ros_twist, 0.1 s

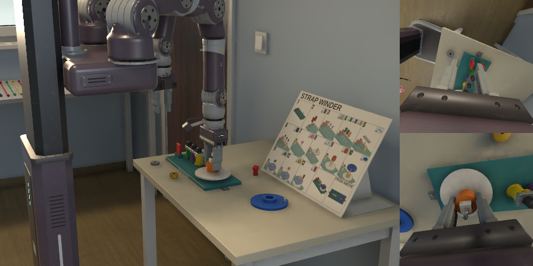R 366 -22 43, -1 -1 -100, -7 100 -1, 40. L 300 256 172, 0 0 -100, 98 19 0, 37. Base. Camera -356 -1497 629, 40 87 -28, 91 -42 0

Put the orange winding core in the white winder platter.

right_twist: {linear: {x: -0.003, y: 0.002, z: -0.016}, angular: {x: -0.03, y: 0.03, z: -0.02}}
right_gripper: {position: 0.031}
left_twist: {linear: {x: 0.000, y: 0.000, z: 0.000}, angular: {x: 0.00, y: 0.00, z: 0.00}}
left_gripper: {position: 0.037}
cmd_vel: {linear: {x: 0.000, y: 0.000}, angular: {z: 0.00}}
